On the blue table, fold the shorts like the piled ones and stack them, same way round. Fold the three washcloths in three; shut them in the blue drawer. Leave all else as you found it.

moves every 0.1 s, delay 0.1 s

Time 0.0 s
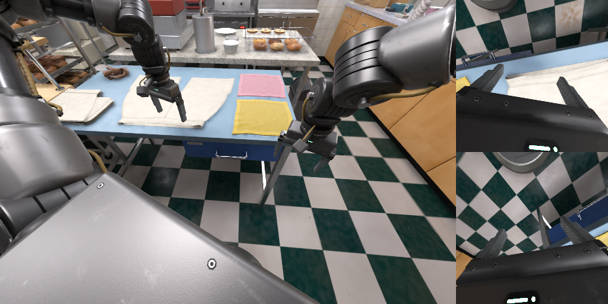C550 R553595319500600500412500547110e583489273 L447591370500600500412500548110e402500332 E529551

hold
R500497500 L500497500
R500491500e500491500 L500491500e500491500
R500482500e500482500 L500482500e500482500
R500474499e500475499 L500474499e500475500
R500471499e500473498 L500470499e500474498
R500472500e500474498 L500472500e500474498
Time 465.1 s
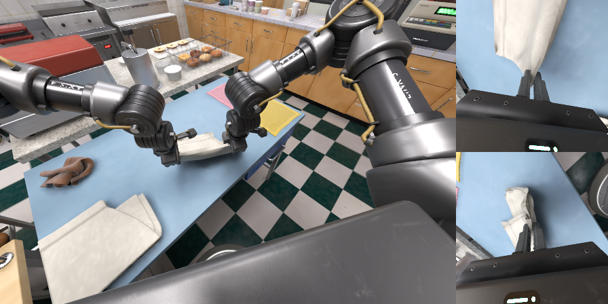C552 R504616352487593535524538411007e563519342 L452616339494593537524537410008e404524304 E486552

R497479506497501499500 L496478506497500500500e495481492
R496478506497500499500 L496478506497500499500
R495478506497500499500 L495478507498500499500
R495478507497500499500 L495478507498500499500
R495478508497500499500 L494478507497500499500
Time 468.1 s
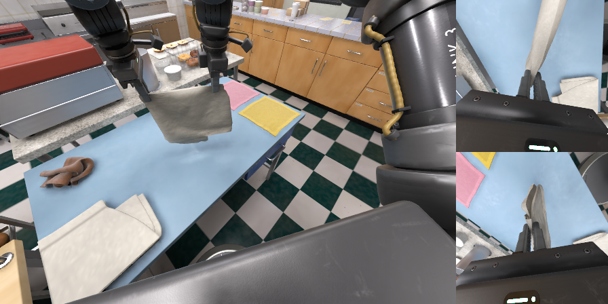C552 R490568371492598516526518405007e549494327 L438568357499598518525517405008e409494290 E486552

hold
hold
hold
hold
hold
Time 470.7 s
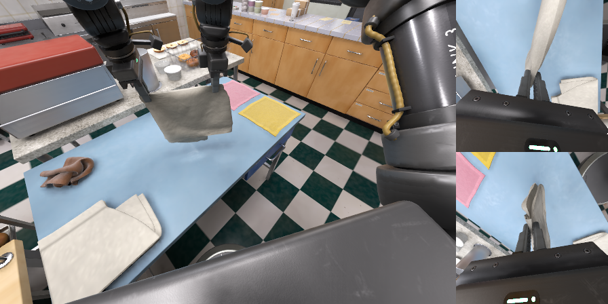C552 R490568371492598516526518405007e549494327 L438568357499598518525517405008e409494290 E486552

hold
B499500504
B498500514
L500499499 B496500527
R497499498 L498499498 B494500540
B491500551
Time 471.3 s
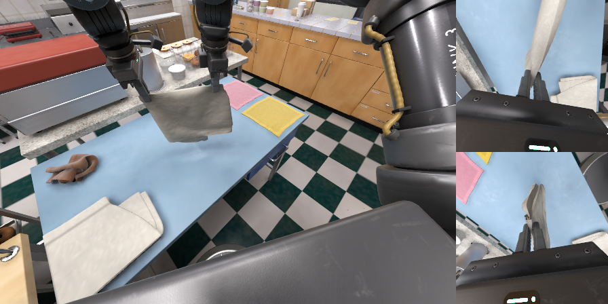C552 R490568371492598516526518405007e547494327 L438568357499598517525517405008e407494288 E486552

L497498498 B490499561
L498498498500499500500 B489499570
R499499498 B488499575
R499499499 B487499577
B487499579
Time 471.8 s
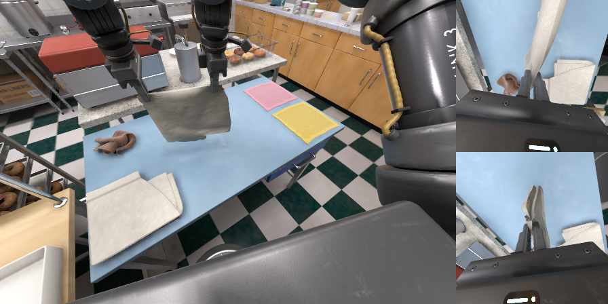C552 R489568370492598516525518405007e546494328 L438568357499599517526517405008e407494286 E486552

B487499579
B487499577
B488499572
B490499565
R502499500499500500500 B491499556
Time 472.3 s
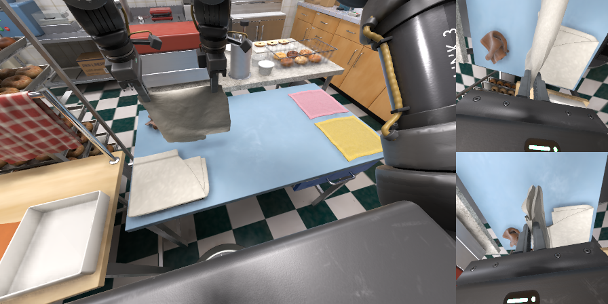C552 R489568371492598516525518405007e547494328 L438568357499598517526517405008e408494287 E486552

B493500544
B494500533
R503500501 L503499501 B496500521
hold
R503500500 L503500501
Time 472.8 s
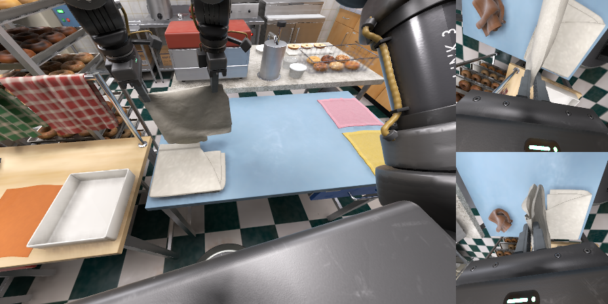C552 R490567371493599515525517405007e549494328 L438568357499598517526517405008e410494290 E486552

L502500501
hold
hold
hold
hold
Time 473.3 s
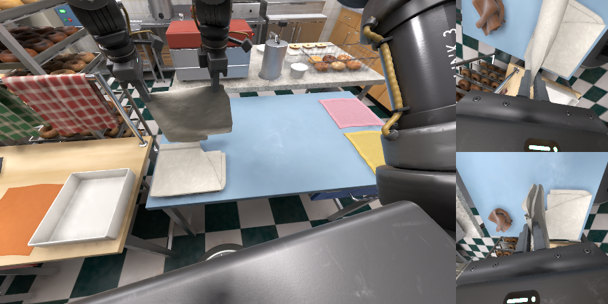C552 R490568371492599515525517405007e549494327 L438568357499599517526517405008e409494290 E486552

hold
L501500500
hold
hold
hold
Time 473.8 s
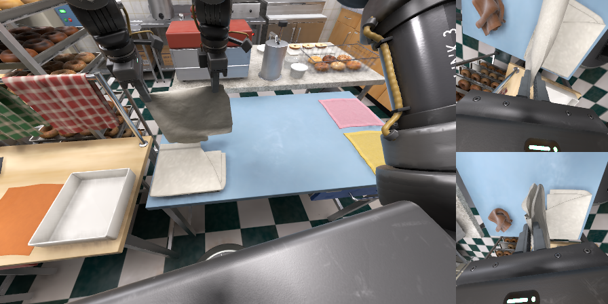C552 R490568371492599515525517405007e549494327 L438568357499599517526517405008e409494290 E486552

hold
hold
hold
hold
hold
